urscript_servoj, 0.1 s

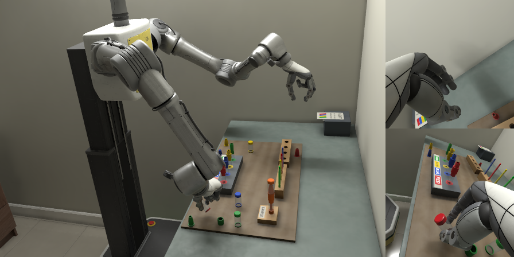R joints 88 69 -144 87 -162 -42 -118, 457 -408 57, -19 15 -97, 41 91 6, 6, tips 16 35 134, 16 67 136, 7 48 69, -11 45 61. L joints 53 17 -35 92 19 -96 49, 741 61 257, 0 0 -100, -100 0 0, 30, tips 15 -28 134, 26 -73 135, 7 -74 135, -11 -44 71. Torso joints 851. Camera 770 -1354 793, -30 86 -42, 95 28 -10
servoj([1.5318, 1.1995, -2.5072, 1.5243, -2.8305, -0.7321, -2.0554]) # right
rq_move(239) # right
set_thumb([0.016, 0.035, 0.134]) # right
set_index([0.016, 0.067, 0.136]) # right
set_middle([0.007, 0.048, 0.069]) # right
set_ring([-0.011, 0.045, 0.061]) # right
servoj([0.9309, 0.2948, -0.6133, 1.6068, 0.3368, -1.6728, 0.8545]) # left
rq_move(182) # left
set_thumb([0.015, -0.028, 0.134]) # left
set_index([0.026, -0.073, 0.135]) # left
set_middle([0.007, -0.074, 0.135]) # left
set_ring([-0.011, -0.044, 0.071]) # left
set_torso([0.851])

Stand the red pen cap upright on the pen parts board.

servoj([1.4962, 1.1407, -2.5151, 1.4305, -2.8253, -0.8704, -1.9290]) # right
rq_move(255) # right
set_thumb([0.016, 0.043, 0.132]) # right
set_index([0.018, 0.058, 0.134]) # right
set_ring([-0.011, 0.046, 0.061]) # right
set_middle([0.007, -0.073, 0.135]) # left
set_ring([-0.011, -0.043, 0.071]) # left
